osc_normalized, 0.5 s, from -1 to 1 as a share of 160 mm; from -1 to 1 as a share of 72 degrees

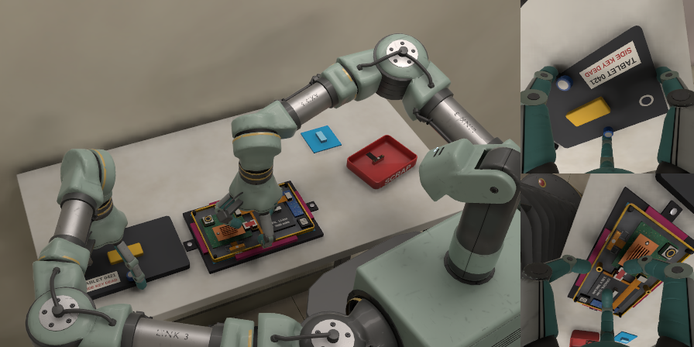R 413 106 49, 0 0 -100, 99 -16 0, 50, tips 0 -33 134, 29 16 134, -29 17 134. L 514 368 14, 0 0 -100, 16 99 0, 142, tips 0 80 146, 71 -42 146, -72 -42 145. Base. Camera -311 568 1081, 58 -38 -72, -53 -85 1

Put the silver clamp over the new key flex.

[0.088, -0.231, 0.011, 0.000, 0.000, 0.000, 0.28, 0.000, 0.000, 0.000, 0.000, 0.000, 0.000, 0.000, 0.000, 0.000, 0.000, -0.003, 0.001, 0.000, 0.000, 0.000, -0.88, 0.000, 0.000, 0.000, 0.000, 0.000, 0.000, 0.000, 0.000, 0.000, 0.000, 0.000, 0.000]
